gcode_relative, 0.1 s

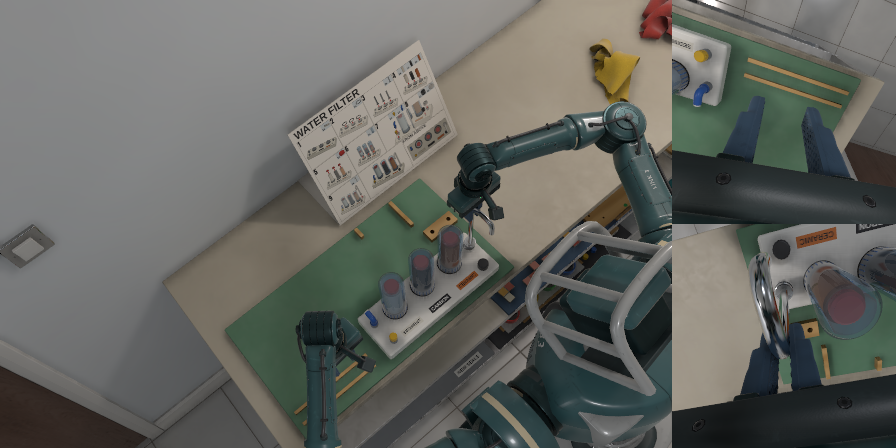R 443 -84 1045, 0 0 -100, 0 100 0, 11. L 361 352 1064, -5 -4 -100, -9 99 -4, 35. Base. Camera -45 462 2393, 44 -20 -88, -62 -78 -13

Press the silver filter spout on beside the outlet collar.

T1 G91 G1 X0.0 Y0.0 Z0.0 A0.0 B0.0 C0.0 S0.3
T2 G91 G1 X-0.6 Y3.2 Z-0.3 A0.6 B-0.6 C-1.2 S34.6
